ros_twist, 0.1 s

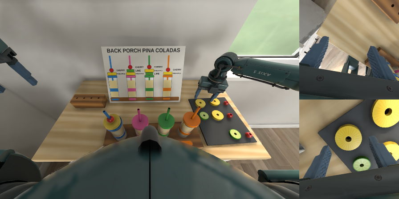R 464 -294 63, 0 0 -100, -27 -96 1, 69. L 338 412 269, -1 0 -100, 42 -91 0, 71. Base. Head 0 50. Camera 106 0 474, 64 0 -77, 0 -100 0

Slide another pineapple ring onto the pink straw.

right_twist: {linear: {x: 0.000, y: 0.008, z: -0.043}, angular: {x: 0.00, y: 0.00, z: 0.00}}
right_gripper: {position: 0.069}
left_twist: {linear: {x: 0.000, y: 0.000, z: 0.000}, angular: {x: 0.00, y: 0.00, z: 0.00}}
left_gripper: {position: 0.071}
cmd_vel: {linear: {x: 0.000, y: 0.000}, angular: {z: 0.00}}
head: {pan: 0.00, tilt: 0.00}
